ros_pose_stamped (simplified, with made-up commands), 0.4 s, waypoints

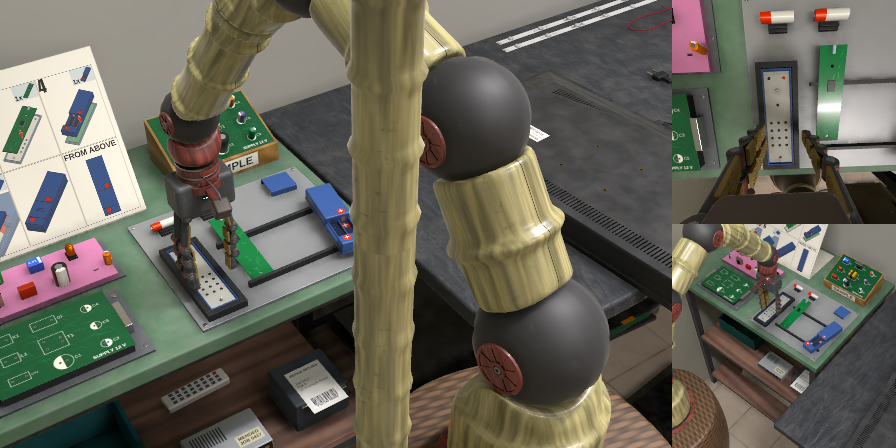R 611 215 48, 1 0 -100, 21 -98 0, 57. Base. Camera -466 390 965, 74 -27 -62, -35 -94 -2
pose: {position: {x: 0.6108, y: 0.2154, z: 0.0476}, orientation: {x: -0.995, y: -0.104, z: -0.006, w: 0.001}}
gripper: {position: 0.0569}
base: {forward: 0.0000, left: 0.0000, turn_left: 0.000}

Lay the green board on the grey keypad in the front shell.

pose: {position: {x: 0.6756, y: 0.1463, z: 0.0549}, orientation: {x: -0.993, y: -0.104, z: -0.061, w: 0.004}}
